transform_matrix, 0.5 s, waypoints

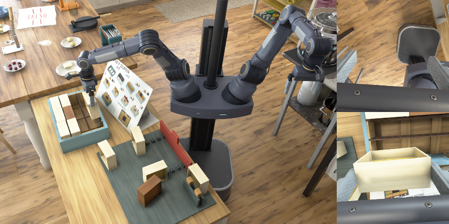R 237 -645 263, 5 -8 -100, -88 -48 0, 107. L 363 330 455, 0 0 -100, 0 -100 0, 110. Base. Camera 1408 -217 1314, -72 -1 -70, -4 100 2
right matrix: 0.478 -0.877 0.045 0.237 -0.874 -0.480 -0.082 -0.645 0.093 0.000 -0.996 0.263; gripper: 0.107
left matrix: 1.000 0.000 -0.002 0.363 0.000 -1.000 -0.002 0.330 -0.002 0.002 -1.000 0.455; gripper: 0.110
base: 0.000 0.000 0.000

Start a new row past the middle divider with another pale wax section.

right matrix: 0.460 -0.887 0.026 0.101 -0.886 -0.461 -0.057 -0.788 0.063 0.003 -0.998 0.240; gripper: 0.098
left matrix: 1.000 0.000 -0.001 0.363 0.000 -1.000 -0.001 0.329 -0.001 0.001 -1.000 0.456
